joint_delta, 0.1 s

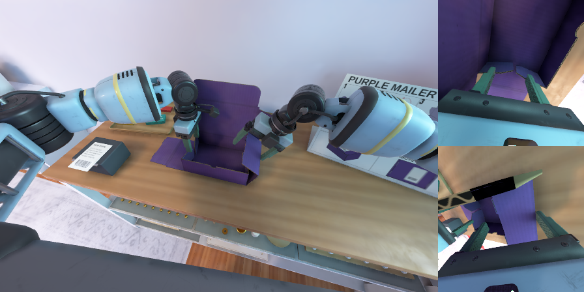R joints 115 34 -85 99 -85 66 -109, 529 -51 108, 7 46 -89, -11 -88 -46, 102. L joints 117 31 -89 88 87 -89 -39, 564 157 78, 2 1 -100, -99 11 -2, 65. Torso joints 371. Base. Head 8 48. Camera 201 9 472, 66 9 -74, 13 -99 0

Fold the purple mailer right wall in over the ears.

R422562548524537395415490 L488497495492504506490501 T499 B500500500
